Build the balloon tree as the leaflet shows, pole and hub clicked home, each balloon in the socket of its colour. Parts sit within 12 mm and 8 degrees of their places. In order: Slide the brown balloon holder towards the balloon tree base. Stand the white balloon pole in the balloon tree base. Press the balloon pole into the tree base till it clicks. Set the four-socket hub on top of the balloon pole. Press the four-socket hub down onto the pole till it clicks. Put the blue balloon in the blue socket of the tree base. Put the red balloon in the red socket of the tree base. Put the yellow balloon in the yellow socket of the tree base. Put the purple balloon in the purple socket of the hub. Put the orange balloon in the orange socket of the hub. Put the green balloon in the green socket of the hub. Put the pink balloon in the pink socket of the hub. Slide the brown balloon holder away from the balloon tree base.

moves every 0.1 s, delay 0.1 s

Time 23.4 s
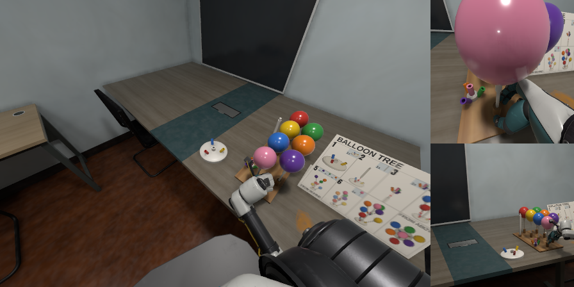C546 R553654342488586550597499525031t514524624i524570625m506570625r490540564l479539558e560633238

R494487484490498504500
R489491483488494506500
R484497484488490507500
R481502487489487507500
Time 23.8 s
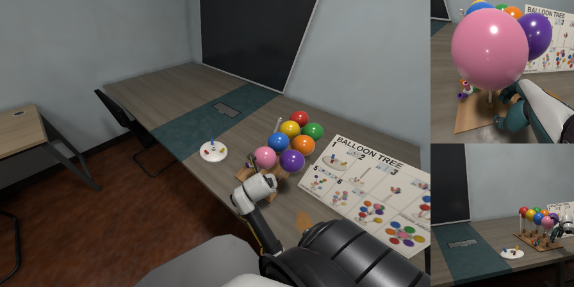C546 R551650335481590539596508527031t514524624i524570625m506570625r490540566l479539559e562633239

R477506491491485508500
R473509496492484509500
R469509502494484509500
R466508508495484509500
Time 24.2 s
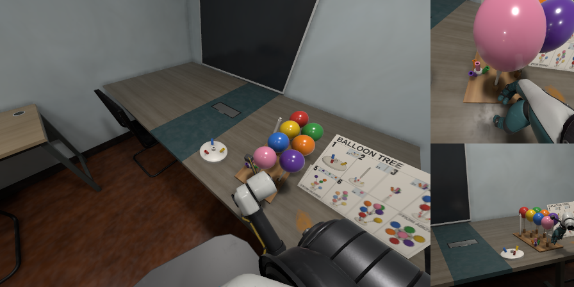C546 R543652330467592523588521541032t514524624i524570625m506570625r490540566l479539559e563633239

R463505516498483509500
R460500525502483510500
R461494531504484509500
R462487537506485508500
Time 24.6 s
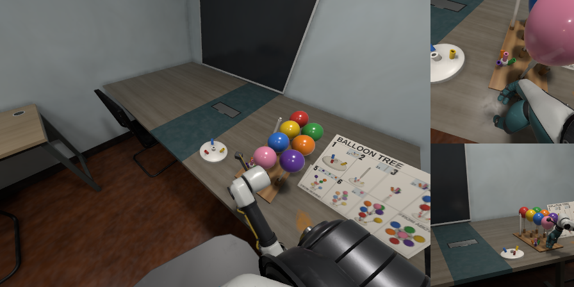C546 R527655336450586507570535562032t514524624i524570625m506570625r490540566l479539559e557635245

R467481541508487505500
R474475543510488502500
R484470544510489499500
R496466544510490496500
